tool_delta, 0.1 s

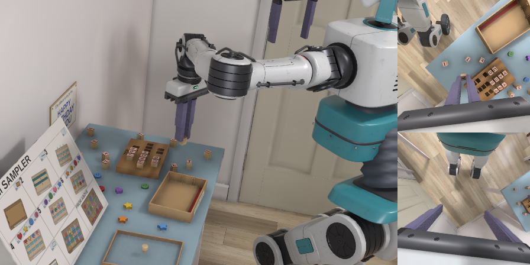R 340 522 1740, 0 100 0, -81 0 -59, 128. L 44 743 1438, 0 100 1, -66 1 -75, 16. Base. Camera 817, 5 45 89, 99 -12 0

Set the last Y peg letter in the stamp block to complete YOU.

L493532500499501548484 B500500500
